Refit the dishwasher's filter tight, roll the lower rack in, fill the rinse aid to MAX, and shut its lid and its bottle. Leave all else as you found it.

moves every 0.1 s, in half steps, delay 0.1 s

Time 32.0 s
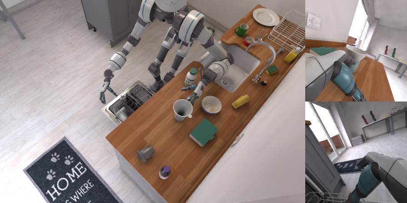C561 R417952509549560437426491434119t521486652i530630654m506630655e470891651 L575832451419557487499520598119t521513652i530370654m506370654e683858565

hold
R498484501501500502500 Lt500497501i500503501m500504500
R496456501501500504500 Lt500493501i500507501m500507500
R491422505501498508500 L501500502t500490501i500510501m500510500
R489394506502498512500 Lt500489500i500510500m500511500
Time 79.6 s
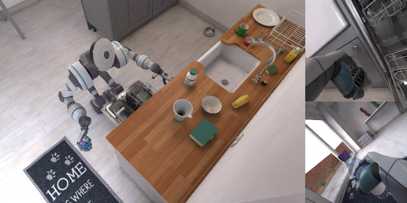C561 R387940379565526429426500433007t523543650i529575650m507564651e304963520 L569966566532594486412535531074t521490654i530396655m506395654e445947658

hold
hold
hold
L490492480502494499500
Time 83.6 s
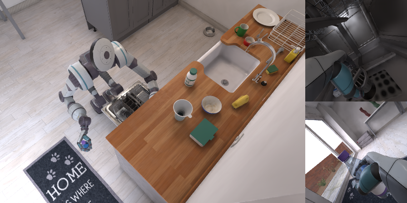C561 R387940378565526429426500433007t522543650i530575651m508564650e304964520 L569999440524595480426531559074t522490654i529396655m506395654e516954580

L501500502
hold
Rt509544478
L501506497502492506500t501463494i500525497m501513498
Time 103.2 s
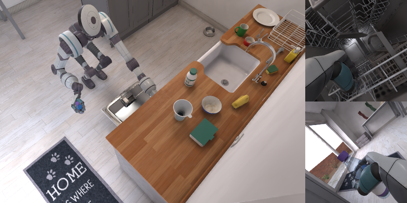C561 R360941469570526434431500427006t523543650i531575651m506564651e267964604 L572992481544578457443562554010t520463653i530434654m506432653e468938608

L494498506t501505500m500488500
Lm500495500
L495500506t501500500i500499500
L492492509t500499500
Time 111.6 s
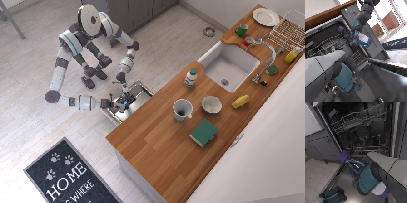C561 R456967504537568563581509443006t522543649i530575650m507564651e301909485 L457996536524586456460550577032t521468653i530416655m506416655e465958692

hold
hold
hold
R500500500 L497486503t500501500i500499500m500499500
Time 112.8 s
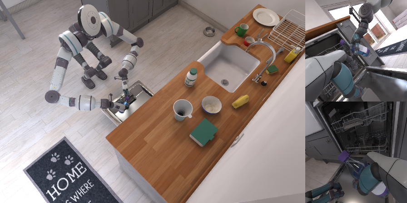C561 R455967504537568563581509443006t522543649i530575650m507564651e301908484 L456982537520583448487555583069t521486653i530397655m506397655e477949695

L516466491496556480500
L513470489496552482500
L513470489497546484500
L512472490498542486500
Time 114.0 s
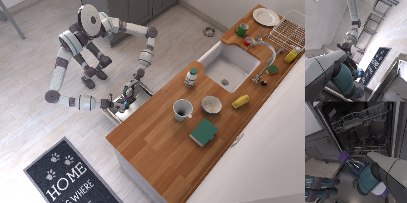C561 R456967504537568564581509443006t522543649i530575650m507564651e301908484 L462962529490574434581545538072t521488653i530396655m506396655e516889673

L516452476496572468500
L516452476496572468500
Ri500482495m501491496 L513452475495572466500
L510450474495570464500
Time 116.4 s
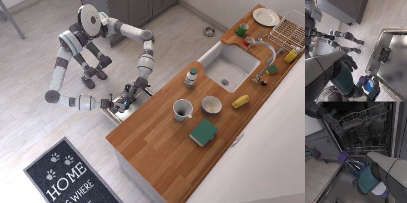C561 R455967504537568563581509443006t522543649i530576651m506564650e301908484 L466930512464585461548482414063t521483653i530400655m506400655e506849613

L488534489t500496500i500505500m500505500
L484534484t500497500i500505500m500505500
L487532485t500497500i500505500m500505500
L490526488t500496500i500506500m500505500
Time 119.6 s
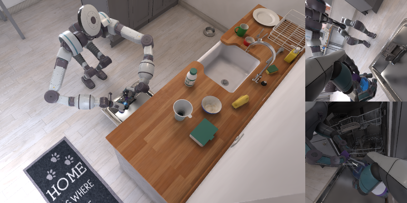C561 R456967503545568558576505436006t521543649i530575651m506564651e299910485 L461941508463585462572500430019t513463652i531426654m506423655e505860611

Lt518451477m501521490
R503500501496502501500
Lt519452476
hold
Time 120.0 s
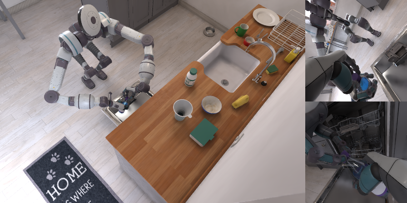C561 R456967503547568556575503434006t522543649i530575651m506564651e298911486 L461941507464585462576503435017t513462652i535428653m507423655e506861612

R500500500496502501500 L498498501501494504500t520452476i494528486m500521490
R502500499496504501500 L498498501504486507500e505500509
R502500499496506501500 L500498500504484507500
Lt523452476
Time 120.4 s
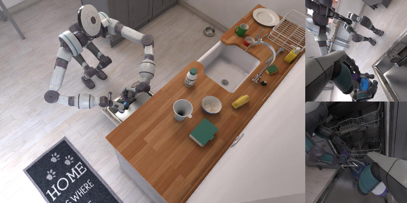C561 R457967502548569555574502433006t521543649i531575651m506564651e298912487 L461941508463585462579507439017t512462651i533427654m507423655e506861613

R501502502
L499498498501496502500t525451476m500522489
Lt526451475i496529486
hold
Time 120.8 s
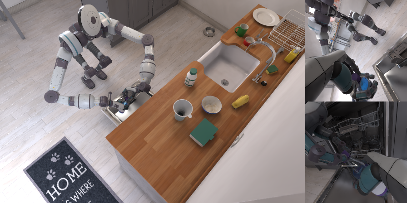C561 R457967502548569555574502433006t522543649i531575651m506564651e297912487 L461941508463585462580508441017t512462651i533427653m507422655e506861614

R501500502496504501500 L497496499503492503500
R502500499494508500500 L497496497506484506500t527451475
L499496498507482508500
R503502501496506499500 L499498498
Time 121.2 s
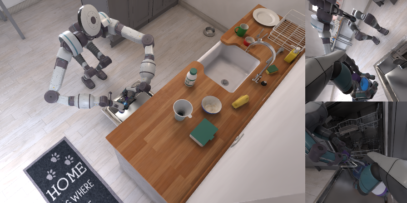C561 R457967502550569553573501431006t521543649i531575651m506564651e297913487 L461940507464585462583511445017t513462652i533427654m507423655e507861614

hold
hold
Lt521450474i497533484
R500498500496504501500t509538483i499485496m501492496 L501500504501492504500t499473491i498519493m499505497
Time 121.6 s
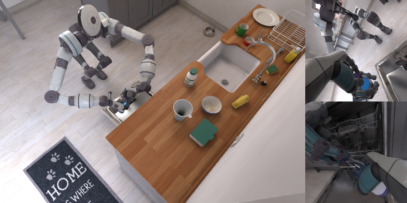C561 R457967502551569552572500431006t522543649i531575651m506564651e297915488 L461940507463585462584513448014t537462652i531422655m507432652e507862615

R499500498496508499500t508533487i499489498m501494497 L504502505507480508500t484503502i502503500m500492503
R501500497494512495500t508529490i499492499m500495498 L504504507513464515500t479507503i503502500m500489504
R503498497494516494500t507526491i499493499m500496498 L501502504520448523500t485504500i501502499m501492502
R504496499493520492500t506525492m500497499e489552537 L499498503526438528500t490500499i501501499
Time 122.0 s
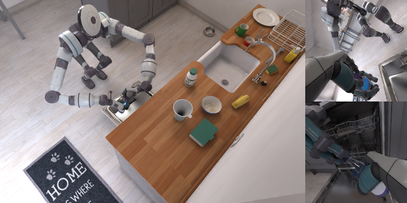C561 R457967502555569547568496427009t523542650i530578652m506565651e296919491 L461941508464585462591523465022t528466654i531422655m507425654e509864618

R506496498491522490500t505524493 L498498501527434531500
R505498496489524491500t505522493i500492499m500497499 L498498501527430533500t499490498i498504499m499502499e523512566
R505498496489524491500 L500498500527428533500t504481496i497510497m499505498
R505498494489524491500t505521494 L498496501527428533500t506472493i498515495m499508497
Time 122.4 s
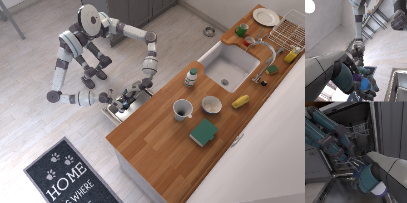C561 R459967500567567532554486417010t524542650i530580653m506566652e293934502 L461940507464585462585546524022t520466653i530423654m506423654e514867634

R503498497489524491500t504520494 L498496501527430533500t506472492i499517494m500508497
R503498497489524491500 L500496500527430533500t506473492
R505498496491524490500 L499496498527428533500
R505500494490524488500 L499496498525428534500t505476493i499516495
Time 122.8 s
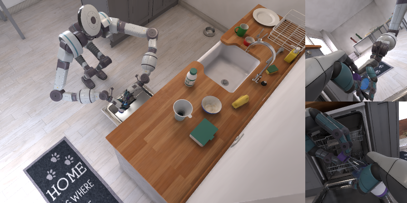C561 R460966498576564516538476411011t524542650i530580653m506566652e294948516 L460940507463585463549552570020t522464653i530423654m506424654e517865645

R503500495488524489500e515562573 L499498498527428531500
R503500497489524491500t503520495m500497499 L499498498527430531500t505477494i499516495
R503496497489524491500 L499494498527430531500t504481494i499514495m500506498
R503498497489522491500t502519494 L500496500529428531500t504484496i499511497m500504499
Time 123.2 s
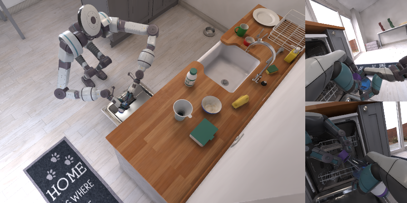C561 R460966496581558498521468408011t524541651i530580653m505566652e297960530 L460939506463584462497540592020t523464653i530423655m505424654e518858647

R503498497489524491500t502520494 L502496499529428531500t503485496i499510497
R503498497489524491500i500491498 L501498497529430531500t503486497m501503499
R503500497489524491500 L501498497531430530500t503487497i500509497e489476459
R501500497491518492500 L499498498524444524500t503488497
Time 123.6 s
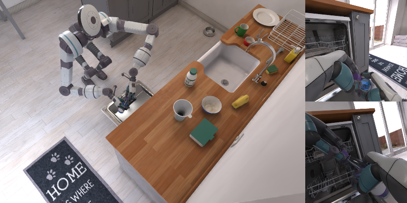C561 R460965494583553483506461408011t524542651i530580653m505566652e301967543 L461939506462584461451517585021t524465653i530422655m506424654e517855645

L498498501514470510500t502489497
R501500502497504499500
Lt502486496i499511496
Lt503484496i499512496m500504498
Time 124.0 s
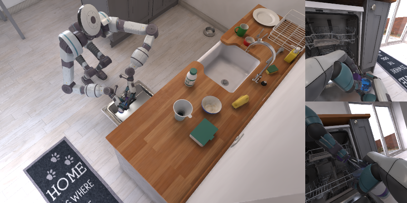C561 R460965494584549477499458409011t524542651i530580653m505566652e304971552 L461939506463585462434505575021t524465653i530422655m506424654e516852640

hold
R502500499497504499500t501519494 L501498497504484507500t504478494i499516495m500506497e495492485
R501498497494514495500e522520537 L503498497516458518500t504475492i499518494m500507497
R499498496491520492500 L503496497526438528500
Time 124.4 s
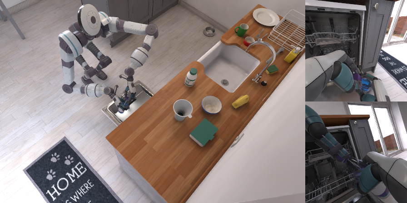C561 R461965494584548475497458409011t523542651i530580653m505566652e305972553 L461939506463584461429501570020t524464653i530423655m506425654e515852639

R499496496489522491500 L501496497531430530500t503477493i500517494e481482441
R499496496489520491500 L502498499527438527500t503479494i500516495m501505498
R499498498491516492500 L502496499521452521500e485488459
R500500500494510495500 L503496501514470512500t503480495i499515495
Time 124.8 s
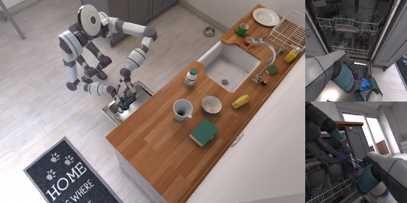C561 R460964492582541459480453414011t523542651i530580653m505566652e313977567 L462939505463584461408472527020t524464653i531423655m505425654e512849627

R500498500 L503494503508486504500t502482495i499514495
L504488505t502484496i499513496m500504499
L507480508t501487497i499509497m500503499
L509476510t501491498i499507498m500501499e502480514
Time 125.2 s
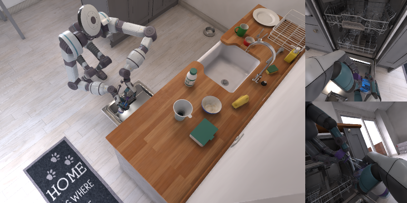C561 R460964492581539457478452415011t523542651i530580653m505566652e314978568 L462937506464585461407470520020t525464653i530423655m505425654e511848626

L509476510
L507482508i500509497
Lt501487497i500511497m500503499
Lt501488497
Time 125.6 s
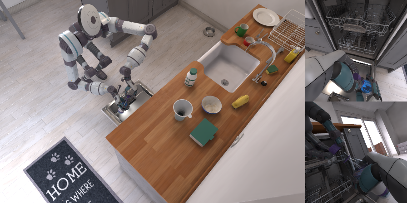C561 R460964492581539457478452415011t522542651i530580653m505566652e314978569 L464933508464585461407470521021t525465654i530422655m505424654e512845629

Lt501487497
Rt502518495m501496498
R494502508504498501500 L503494503t500488497i499510497m501502500
R486512523513492500500 L507482508t500489497
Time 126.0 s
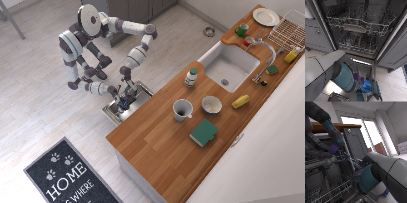C561 R460964492581539457478452415011t522542651i530580653m506566652e314978569 L464933508464585461407470521021t525465653i531422655m505425654e512844630

R475522541521486502500e449494499 L512488517499506496500i499509497
R466530557528482502500e432488492 L514516525498516488500t501490498m500502499
R462536567533480504500e422482485 L516552537498530480500e512514532
R462538571533478506500e424478478 L521576548497540470500t501488497e515524541
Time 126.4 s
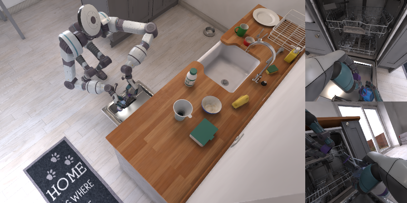C561 R455970502585545472487466407011t522542651i530580653m506566652e305977569 L467934512466587464407475528021t524465654i530423655m506424654e513844634

R464538572536480507500e430476470 L525586557495548464500t501485497i500510497m500503499e516532550
R464540572537482509500e438474465 L525588559495550464500t501484496i500511497e517540553
R467538569535482512500e446474463 L523588558495550464500t501483495i499512496e515542554
R467538569536484516500e454474462 L523586558495548464500t501485496i499510497e513546553
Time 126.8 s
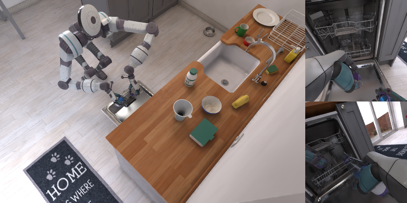C561 R448978518585552496501491400011t522542651i530580653m506567652e291972565 L472952523477593471419498559021t524464654i531423655m505424654e516850643

R469538569537486518500e465476463 L523588558495548464500t501488497i499509497e513566567
R470538570535486518500e472478465 L525588557495550464500t501489497e510580579
R472542572536488520500e480484469 L526592561495550464500e507590588
R474540569536490522500e489488472 L526592561495550464500i499510497m501502499e499588590
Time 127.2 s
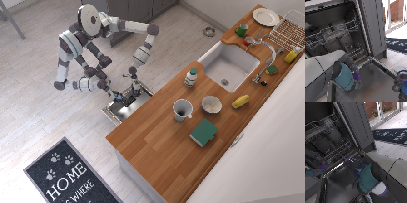C561 R441987533579559518510517402011t522542651i531580653m506567652e283968560 L477970536492596473447519583021t524465653i530422655m505424654e519862655

R474542569535490525500e498492480 L525586557494544468500t501486497i499512497m501503499e495572577
R476542569533492525500e504498486 L521570548494536475500t501483496i499513496m501504498e495550556
R476544571533494525500e510504493 L512546532496524482500t501482495i500514495
R479544572532496528500e518508498 L507522515t501484496i500512496m500504498
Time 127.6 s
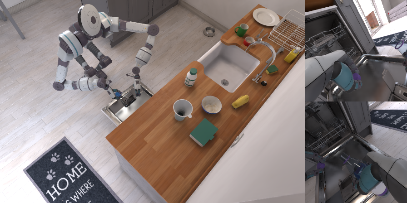C561 R435996549568563537510542410011t521542651i531580653m506567652e281966557 L482986546505595470479530593021t524465654i530423655m506424654e519876670

R478544570531496530500e523512505 Lt501486497i500510497m500503499
R480544569528496529500e529514512 L500500500t500490498i499508498m500501500
R485540557523498526500e525516513
R492526540517500520500e522512510 Lt501491498i499506498
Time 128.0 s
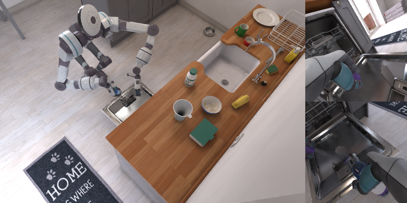C561 R430999564556565552502562421011t521542651i531580653m506567652e284968559 L483988547506595470482531593021t524465654i531423655m505424654e518878672

R494514521508500512500e516506503 Lt501493498i499506498m500501499
Re508504499 Lt500494498i499505498
Lt500494499
R502498499501500502500 Lt501491498i500508498
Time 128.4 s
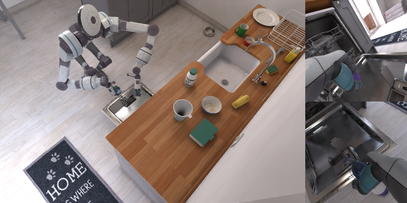C561 R429999569552565556498566425011t521542651i531580653m506567652e287970561 L483988547506595470481531593022t524465653i530422655m505424654e518878672

Lt501485497i500511497m501503499
Lt502481495i500514496m501505498
Lt502482495i499513496
L501498497t501484496i499512496
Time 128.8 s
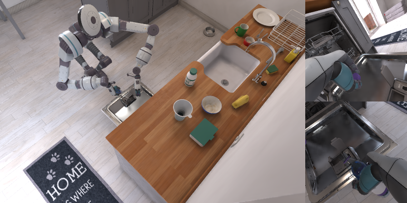C561 R429999569552565556497566425011t521542651i531580653m506567652e288970561 L483988547506595470481531593020t524464654i531423655m506424654e518878672

Lt501486497m500504499
Lt501487497i499511497
Rt504518495 Lt501487497i499510497m500503499
Lt501489497i499508498m500502499
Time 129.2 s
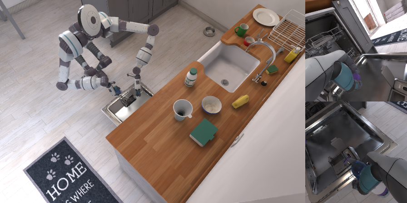C561 R429999569552565556497566425011t521542651i531580653m506567652e288970561 L483987547506595470481531593021t524465654i530423655m505424654e518877672

R501498497501500502500 Lt501491498i500506498m500501499
R506498487505500509500 Lt500492498
R512496479509500516500 Lt500493498m500501500
R507496483514498523500 Lt501491498i499508498m500502500
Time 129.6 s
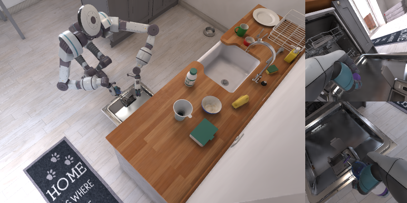C561 R431999567549565558494569428011t522542651i531580653m506567652e292971559 L483987547506595470481531593022t524465654i531423655m505424654e518877672

R497500497514498525500 Lt501488497i499509497m501503499
R492506502514500525500t502519495i499489498e539504483 Lt502486497i499511497m501504499
R493508504512500524500e536504487
R494506502510498520500e532504488 Li499510497
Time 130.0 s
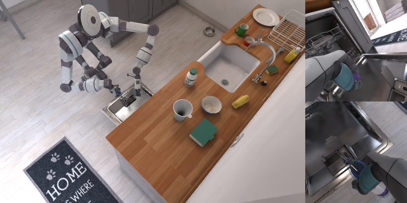C561 R429999567539566564484574434011t522542651i530580653m506567652e298972556 L483987547506595470481531593021t524465654i530423655m506424654e518877672

R496504501509498516500 Lt501488497
R498502501506498511500 Lt500490498i500507498m500502499
R500500500502500508500 Lt500491498
Lt500492498i500506498m500501499
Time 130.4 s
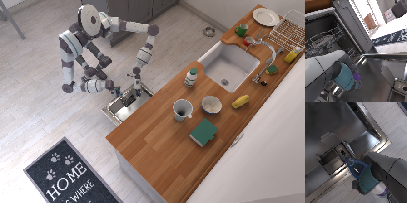C561 R428999567533565568477575438011t521542651i530580653m506567652e303972555 L483987547506595470481531593021t524465654i531423655m506424654e518877672

Lt500493498i499505498
hold
Lt500491498i499507498
Lt501487497i499510497m500504499
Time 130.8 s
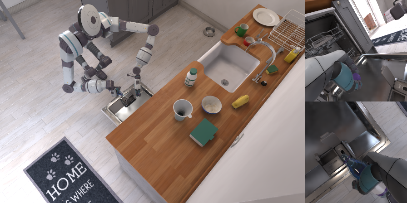C561 R428999567532566568476575439011t521542651i530580653m506567652e304973555 L483987547506595470481531593022t524465653i530423654m505424654e518877672

Lt501482495i499513496m500505498
Lt502481495i500514496
R496500501501500504500 Lt501482495i500513496
R495502504502500506500
